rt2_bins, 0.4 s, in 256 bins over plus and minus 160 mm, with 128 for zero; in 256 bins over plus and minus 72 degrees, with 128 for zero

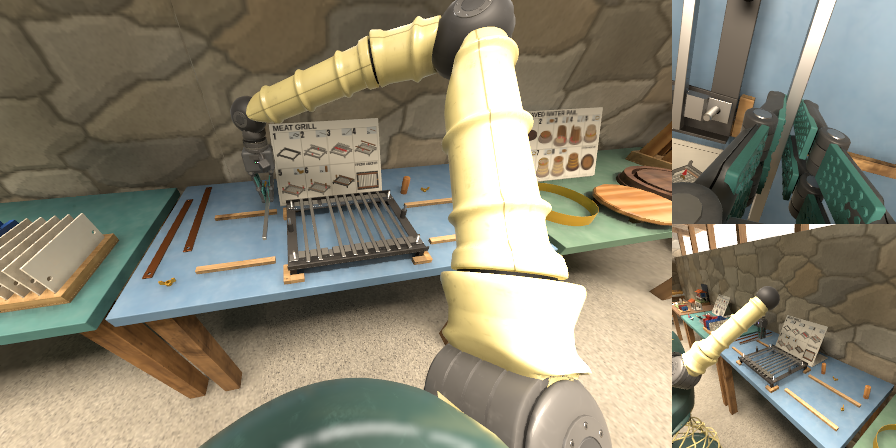R 753 -169 131, -2 1 -100, 35 94 0, 10. Base. Head -31 41. Camera 123 -44 522, 65 -39 -65, -52 -86 0

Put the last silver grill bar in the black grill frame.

0 80 71 128 127 126 128 255 128 128 128 128 128
